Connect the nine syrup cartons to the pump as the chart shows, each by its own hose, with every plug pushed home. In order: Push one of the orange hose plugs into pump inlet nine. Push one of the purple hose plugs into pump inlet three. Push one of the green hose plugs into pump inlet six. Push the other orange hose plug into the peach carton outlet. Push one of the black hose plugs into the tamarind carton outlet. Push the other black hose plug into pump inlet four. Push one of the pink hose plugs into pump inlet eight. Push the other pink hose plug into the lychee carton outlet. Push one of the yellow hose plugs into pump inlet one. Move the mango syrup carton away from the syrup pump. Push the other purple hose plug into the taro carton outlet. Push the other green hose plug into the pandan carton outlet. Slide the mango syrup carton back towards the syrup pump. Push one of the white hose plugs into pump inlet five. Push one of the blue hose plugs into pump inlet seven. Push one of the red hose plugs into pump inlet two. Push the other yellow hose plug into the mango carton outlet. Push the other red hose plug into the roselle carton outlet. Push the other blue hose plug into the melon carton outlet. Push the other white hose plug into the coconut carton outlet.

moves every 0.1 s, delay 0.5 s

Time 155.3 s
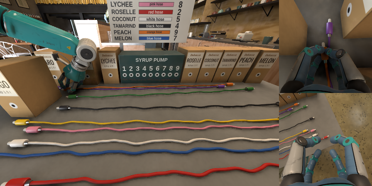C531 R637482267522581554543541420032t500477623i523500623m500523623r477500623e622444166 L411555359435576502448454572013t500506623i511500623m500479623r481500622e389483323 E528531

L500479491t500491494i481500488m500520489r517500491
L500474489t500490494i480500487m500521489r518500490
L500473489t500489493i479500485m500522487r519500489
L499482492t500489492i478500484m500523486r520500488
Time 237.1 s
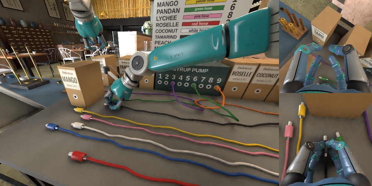C527 R466556342437576516570546554010t500494622i507500622m500518622r482500622e554491293 L450503373489567574543436564025t500519623i519500623m500481623r480500624e397446297 E504527

Rt500508495i486500491m500485493r515500493
Rt500509494i485500490m500484492r516500492
Ri484500489m500483491r517500491
Rt500510493i483500488m500482490r518500490
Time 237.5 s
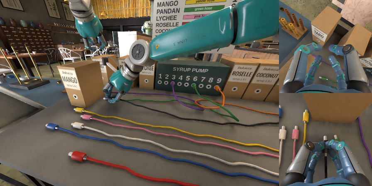C527 R466546342438576516570546554010t500494621i506500622m500518622r482500622e556484295 L450503373489567574543436564025t500519623i519500623m500481623r480500624e397446297 E504527

Rt500511493i481500487m500481490r519500489
Rm500480489r521500489
Rt500512492i479500485m500479488r521500488
Rt500513491i478500484m500478487r523500487
Ri477500483m500477486r524500486
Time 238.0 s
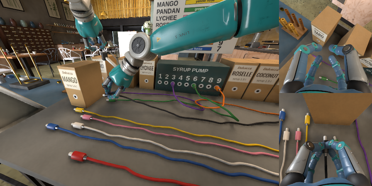C527 R466545342438576516570546554009t500495621i506500621m500517622r483500622e557483295 L450503373489567574543436564025t500519623i519500623m500481623r480500624e397446297 E504527

R503496500501502500500t500514490i477500482m500476485r525500485
R509491501501507500500t500515490i476500481m500475485r525500484
R516488502501512501500t500515489i475500480m500474484r526500483
R522487502500515501500t500516489i474500479m500474483r527500482
R525490502500516501500t500516488i473500478m500473482r528500481
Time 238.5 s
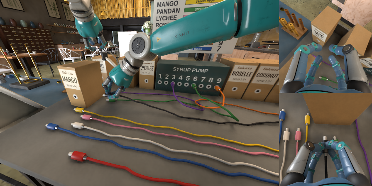C527 R466545342437576516570546554008t500495620i506500621m500517622r483500622e557483295 L450503373489567574543436564025t500519623i519500623m500481623r480500624e397446297 E504527

R527494502501516501500
R528497502500517502500
R529498503500517502500
R529498504501517501500e525507498
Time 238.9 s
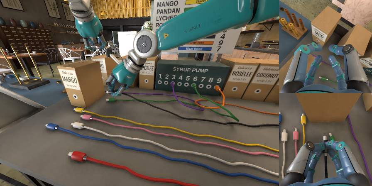C527 R472541344440576527578546543007t500496620i506500621m500516621r483500622e563473297 L450503373489567574543436564025t500519623i519500623m500481623r480500624e397446297 E504527

R529498504501518501500e526512497
R528498504501518501500e522513497
R529498504501517501500e521510496
R528498504502517501500e518509496
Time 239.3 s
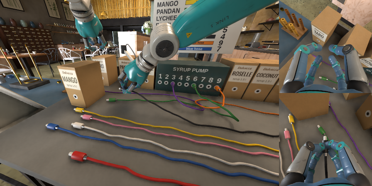C527 R485540346447574542585547523007t500496620i506500621m500516621r483500621e571466296 L450503373489567574543436564025t500519623i519500623m500481623r480500624e397446297 E504527

R528499504502517501500e516509496
R528499504501517501500e514508496
R529499504501517501500e513506496
R529499504502517500500m499473482e512505496
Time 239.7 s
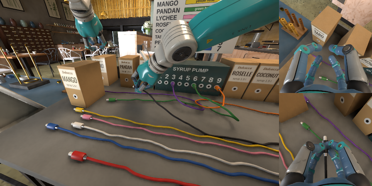C527 R496540348458573554588548504006t500496620i506500621m500516621r483500621e579469295 L450503373489567574543437564025t500519623i519500623m500481623r480500624e397446297 E504527

R528499504502517500500m499473482e509504497
R528499504502517500500m499473482 Le500497499
R528499504502517500500m499473482
R528498505502517500500m499473482
